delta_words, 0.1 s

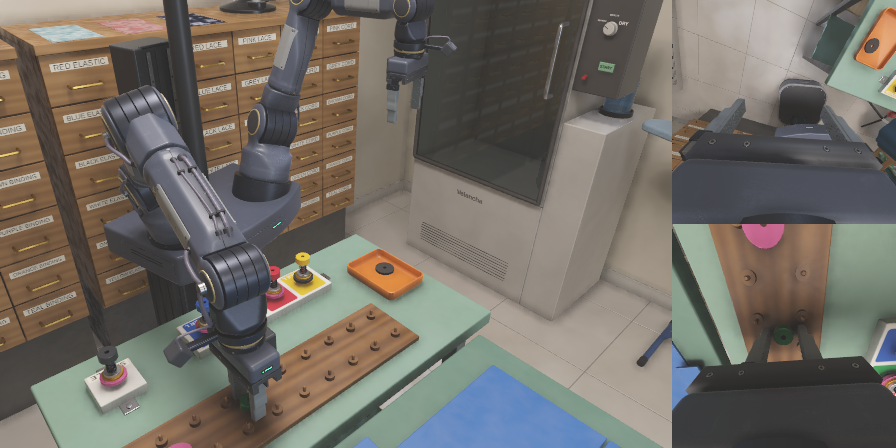R -119 600 516, 0 100 0, -67 0 74, 39. L 160 364 1141, 0 100 0, -54 0 -84, 110. Base. Camera 624, 1 50 86, 100 -1 0

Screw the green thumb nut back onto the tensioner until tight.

R right 0 close 39 L right 0 tipaway 0 B500500500
